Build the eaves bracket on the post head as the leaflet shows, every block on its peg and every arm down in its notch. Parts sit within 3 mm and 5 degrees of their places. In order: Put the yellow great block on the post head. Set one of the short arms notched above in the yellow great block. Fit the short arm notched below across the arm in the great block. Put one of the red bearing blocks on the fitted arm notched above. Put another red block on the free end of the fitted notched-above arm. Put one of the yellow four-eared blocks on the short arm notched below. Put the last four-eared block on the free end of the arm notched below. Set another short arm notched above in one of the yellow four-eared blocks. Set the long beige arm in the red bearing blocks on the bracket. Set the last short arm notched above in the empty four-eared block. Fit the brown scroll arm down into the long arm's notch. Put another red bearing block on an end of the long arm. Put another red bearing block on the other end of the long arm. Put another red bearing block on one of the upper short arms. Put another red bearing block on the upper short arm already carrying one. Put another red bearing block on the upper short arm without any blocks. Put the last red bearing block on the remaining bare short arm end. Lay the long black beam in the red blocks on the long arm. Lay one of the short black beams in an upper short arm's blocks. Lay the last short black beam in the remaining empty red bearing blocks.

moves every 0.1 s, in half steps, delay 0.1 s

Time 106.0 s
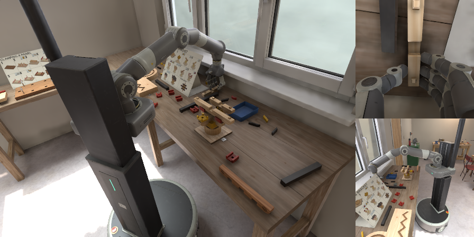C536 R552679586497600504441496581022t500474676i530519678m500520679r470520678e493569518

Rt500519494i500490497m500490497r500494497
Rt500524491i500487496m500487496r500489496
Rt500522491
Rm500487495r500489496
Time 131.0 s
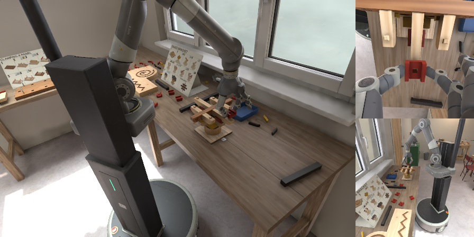C536 R546637446501600501585499553036t500470676i530596676m500529678r470595676e470506459

R497502501499500497500
R499506502
R499508502
R500512500
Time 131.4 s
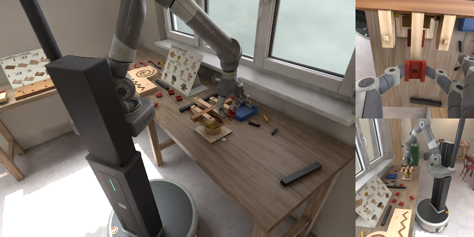C536 R545638446503600500585497553036t500470676i530596676m500529678r470595676e469505459

R501514498
R500514500
R500508500
hold
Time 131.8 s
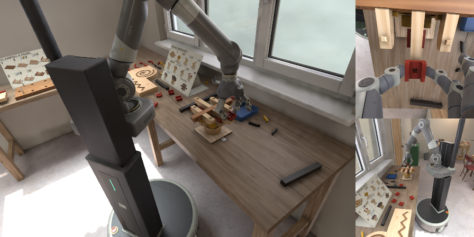C536 R545641446503600500584498553036t500470676i530596676m500529678r470595676e471506459

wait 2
Rt500509498m500486496
R500498500t500501500m500499500
Rt500499500m500501500
R500498500t500497500m500502500
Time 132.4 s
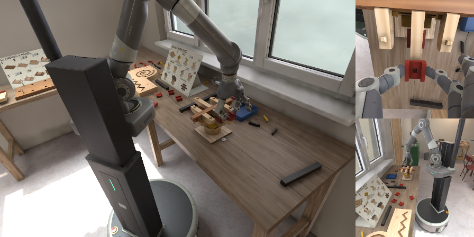C536 R546641446503600500584497553038t500469676i530596676m500531678r470595676e471506459

R499496502t500496500m500503500
R500490500t500491500i500508496m500507500r500508496
R500482500t500487500i500517490m500512500r500519490
R498474503500502500500i500521487m500510500r500520488
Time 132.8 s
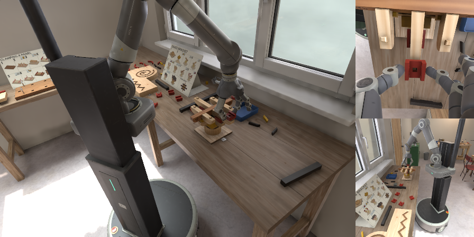C536 R545640446503600500584497553046t500465676i530597676m500534678r470596675e470506459

R492470516500504500500i500519487m500506500r500517489
R482470534500508500500i500513490r500512491
R468478560499512502500i500508493r500509493
R455486582499516502500
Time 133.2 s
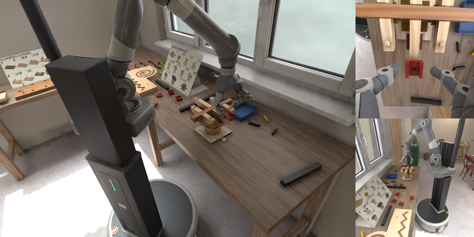C536 R544634450503600500586497551065t500455676i530620661m500543678r470620662e464503459

R448494593500518500500r500503497
R444500592500520500500
R442504591502520501500i500501499
R441508590502520501500
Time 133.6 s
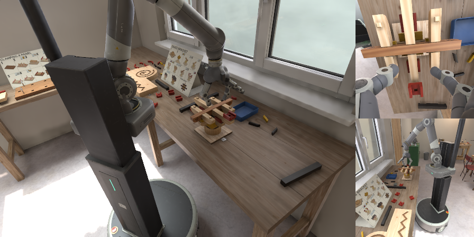C536 R533632469503600499592497538066t500454676i530624657m500543678r470624658e455500461

R437510588502520501500
R435510587502520501500
R432512585501520503500
R433514583500520500500
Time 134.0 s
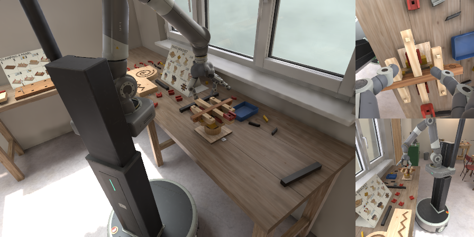C536 R519634489503600500597497523066t500454676i530625657m500543678r470625657e448499463

R430518581500520500500
R427518577502520501500
R427520575502520501500
R425520574502520501500
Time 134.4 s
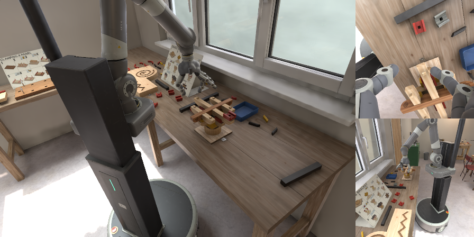C536 R504638507503600499600497508066t500454676i530625657m500543678r470625657e445499467

R423520573502520501500
R420522571502520501500
R420526566502520501500
R418528565502520501500
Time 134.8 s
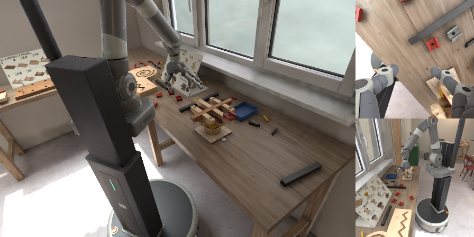C536 R487643523503600498600497492066t500454676i530625657m500543678r470625657e442500473

R417530564502520501500
R416530561502518501500
R416532557502518501500
R416536554502518501500
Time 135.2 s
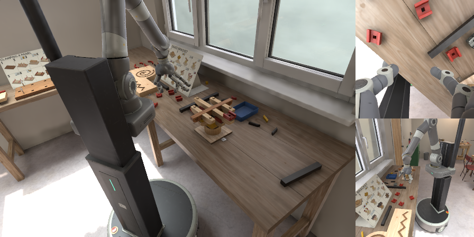C536 R468649537502600498597497477066t500454676i530625657m500543678r470625657e439503483

R416542554502518501500
R418546551502518501500
R426552541502516501500
R438556533503512499500
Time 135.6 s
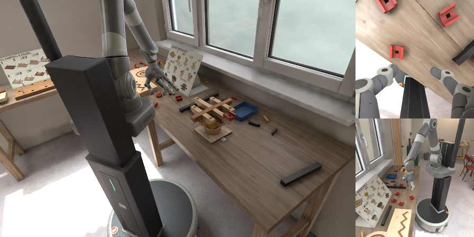C536 R450658548502600498593497463066t500454676i530625657m500543678r470625657e432508496

R459550522503508499500
R479538511
R496520502
hold
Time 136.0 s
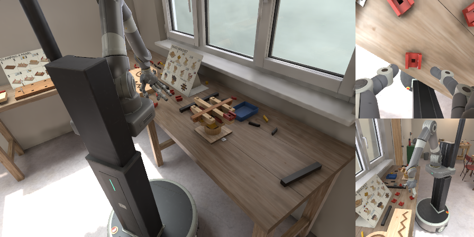C536 R440670554502600498590497457066t500454676i530625657m500543678r470625657e427515507

hold
hold
hold
hold
R500520500t500505500m500495500
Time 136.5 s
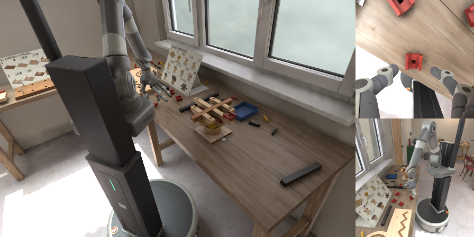C536 R440670554502600499590498457066t500454676i530625657m500543678r470625657e428515507

R500540500
R500544500501500503500t500505500m500495500
R500536500t500505500m500495500
R501526498t500505500m500495500
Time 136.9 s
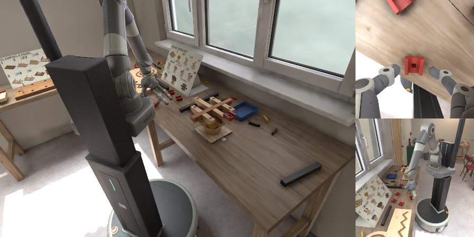C536 R440677554501600498590498457058t500458676i530625657m500539678r470625657e429519512

R500516500t500505500m500495500
R500508500t500505500m500495500
R501506498t500506500m500495500
Rt500506500m500495500
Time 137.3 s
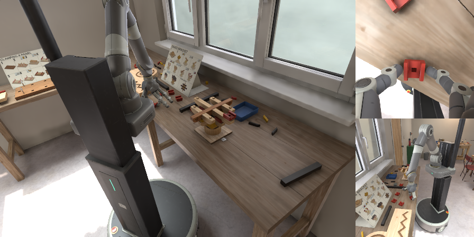C536 R440681554501600499590499457047t500463676i530625657m500533678r470625657e430522515

Rt500506500m500495500
Rt500502500m500495500
Rt500506498i500498502m500491497r500498502
R500498500t500512496i500495505m500481494r500493506
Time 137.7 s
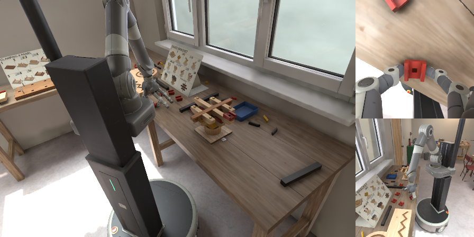C536 R440681554501600499590499457039t500468676i530625657m500530679r470625657e430522515

R500496500t500518494i500493506m500473490
R500490500i500492506r500492506
R500482500t500518494i500492506m500473490r500492506
R501470498i500492506r500492506
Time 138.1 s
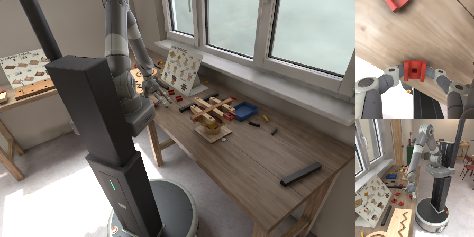C536 R440680554501600499590499457036t500469676i530616664m500528678r470617663e430521514

R512454491500496500500i500492505r500492505
R529442480500490500500i500492505r500492505
R548436464498482499500i500492505r500492505
R561436453498476499500i500492505r500492505
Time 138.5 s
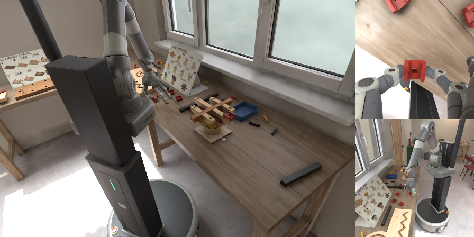C536 R444669551501600500593499462036t500469675i530607670m500528678r470607670e431515506

R570440447500472500500i500492505r500492504
R574444444499472502500
R576448443497472501500i500496502r500496502
R575450445498470499500t500517495i500499500r500496502
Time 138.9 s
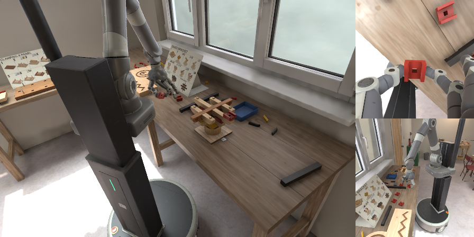C536 R460656539501600500598499483036t500469675i530599675m500528678r470598675e438505490

R577452442498468499500
R579454440498470499500i500499500
R579458440497470498500i500497501
R580460441497468498500
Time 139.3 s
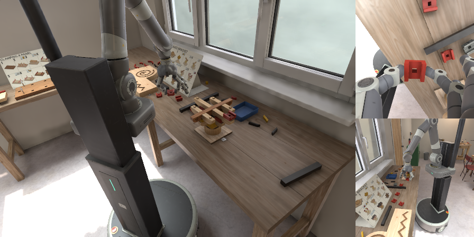C536 R477645526502600500600498506036t500469675i530597675m500528678r470595676e441500475

R580464441497468501500
R583466440497468501500
R584470439498468499500
R582474438498468499500
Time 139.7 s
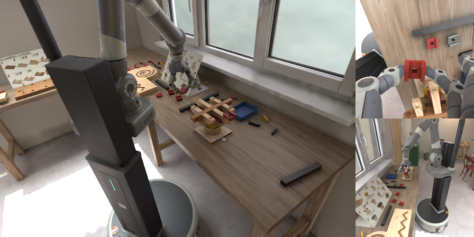C536 R495637512501600500595499531036t500469675i530595676m500528678r470595677e442498466

R577484442498470499500
R569496448498474499500
R547510465498482499500
R526520481498490499500
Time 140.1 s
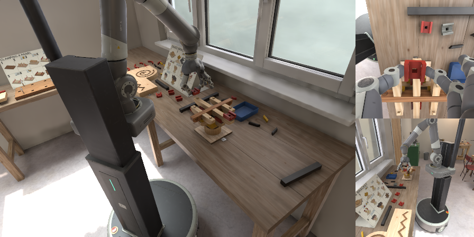C536 R511635500502600500587499550036t500469675i530595676m500528678r470595677e446499464

R510516495
hold
hold
hold
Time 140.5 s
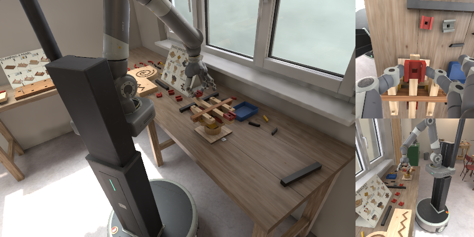C536 R513637499502600499585499552036t500469675i530595676m500528678r470595677e449500466

hold
R500502500501498498500
R498506499504498498500
R498510499
R500512500
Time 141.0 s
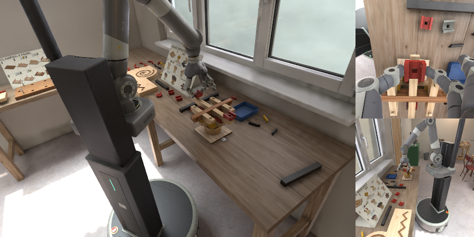C536 R513638499503600501585497553036t500469675i530595676m500528678r470595677e449499466

R502514501
R500514500
R500508500
hold
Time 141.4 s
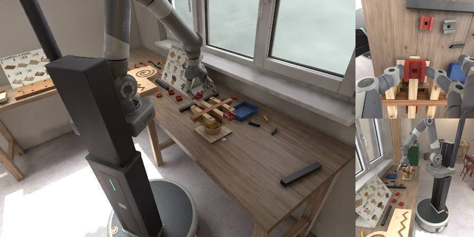C536 R513641499503600501585497553036t500469675i530595676m500528678r470595677e450500467

hold
R500498500t500513496m500479493
Rt500504499m500493498
R500498500t500499500m500501500
R500498500t500498500m500502500
R500496500t500497500m500503500
R500490500t500496500m500503500
